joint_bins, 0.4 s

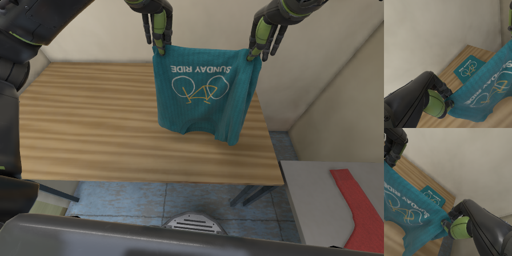R joints 127 38 -100 110 -93 78 -112, 474 -113 410, 0 0 -100, 100 8 0, 0, tips 26 49 120, 18 63 127, 5 52 124, -12 50 122, -27 52 109. L joints 97 35 -64 104 70 -98 54, 504 116 409, -1 1 -100, -99 15 1, 2, tips 13 -32 123, 21 -48 125, 3 -49 126, -13 -48 122, -28 -49 110. Torso joints 469. Base. Head 6 54. Camera 96 3 627, 58 6 -81, 10 -100 0

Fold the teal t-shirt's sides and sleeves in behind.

128 128 128 128 128 128 128 0 128 128 128 128 128 128 128 128 128 128 128 128 128 128 128 128 128 128 128 128 128 128 1 128 128 128 128 128 128 128 128 128 128 128 128 128 128 128 128 129 109 129 128 128
